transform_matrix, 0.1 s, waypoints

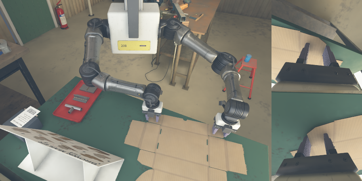R 530 111 859, 2 7 -100, 25 97 8, 41. L 610 435 860, -2 -7 -100, 24 97 -7, 42. Base. Camera 1096 41 1605, -72 -2 -70, -3 100 -1
right matrix: -0.969 0.246 0.022 0.530 0.247 0.966 0.074 0.111 -0.003 0.077 -0.997 0.859; gripper: 0.041
left matrix: -0.970 0.241 -0.020 0.610 0.242 0.968 -0.070 0.435 0.002 -0.072 -0.997 0.860; gripper: 0.042
base: 0.000 0.000 0.000

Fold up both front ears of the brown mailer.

right matrix: -0.980 0.199 0.017 0.510 0.199 0.976 0.084 0.089 0.000 0.085 -0.996 0.861; gripper: 0.040
left matrix: -0.973 0.229 -0.025 0.574 0.230 0.970 -0.082 0.410 0.006 -0.085 -0.996 0.860; gripper: 0.040
base: 0.000 0.000 -0.001
